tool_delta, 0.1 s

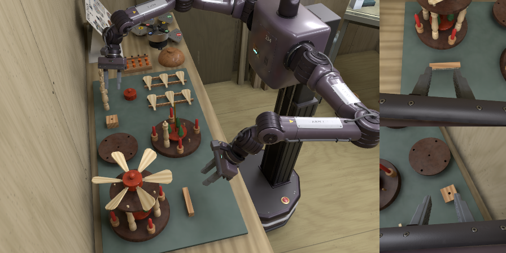R -329 926 1119, -5 82 -57, -100 0 8, 40. L 52 931 659, -61 79 -6, -9 0 100, 37. Base. Camera 1127, 0 72 69, 100 0 0

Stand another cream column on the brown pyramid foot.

R478535489490500515500 L500500500 B500500500
